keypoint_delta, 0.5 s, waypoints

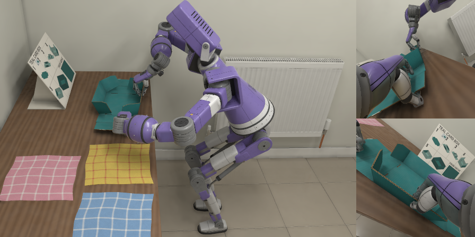R -147 993 1787, -2 100 0, -100 -2 -6, 0, tips 16 35 124, 21 48 125, 4 48 124, -13 46 121. L -187 1035 1523, -2 90 43, 5 43 -90, 27, tips 16 -18 107, 16 -76 107, 6 -43 74, -10 -40 66. Base. Camera 1051, 3 54 84, 100 -6 0

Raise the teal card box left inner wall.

R499505500502501500502501500t504529487i497481490m500496497r501498499 L500500500500501496500497504t500501500i500501500m500500500r500500500 B500500500
